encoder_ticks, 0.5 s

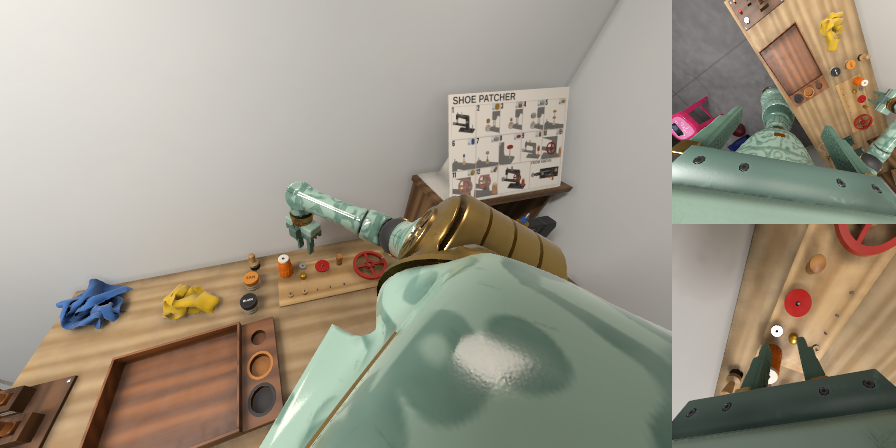R joints 21 45 -9 85 87 -119 143, 429 -463 887, 0 1 -100, -99 17 0, 36. L joints 139 12 -100 77 -91 125 -160, 410 38 1367, 0 0 -100, 0 -100 0, 110. Torso joints 406. Base. Head -60 42. Camera 86 -73 1450, 37 -64 -67, -87 -50 0
2292,2561,1941,3012,3043,689,3676,36,3635,2188,905,2920,1012,3474,230,110,406,0,0,2048,1365,2525

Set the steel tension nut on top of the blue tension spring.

2338,2466,1901,2838,2876,854,3528,36,3634,2189,906,2921,1012,3473,230,110,406,0,0,2048,1366,2525
